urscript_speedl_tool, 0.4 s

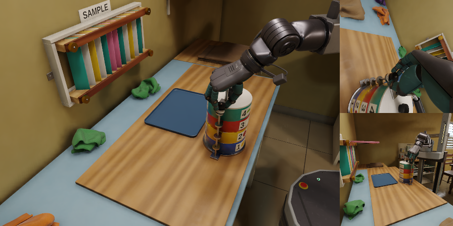R 137 417 621, -2 97 24, -99 0 -11, 18, tips 15 31 121, 24 63 122, 6 64 123, -8 28 67, -17 31 57. Base. Camera 640, -1 58 81, 100 2 0

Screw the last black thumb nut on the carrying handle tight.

speedl(in_tool([0.003, 0.002, 0.001, 0.28, 0.00, 1.12]), a=5)
rq_move(250)
set_thumb([0.003, 0.034, -0.015])
set_index([-0.002, -0.017, -0.003])
set_middle([-0.002, -0.015, -0.006])
set_ring([0.000, 0.002, -0.005])
set_little([0.000, 0.000, 0.000])
set_base([0.000, 0.000, 0.000])
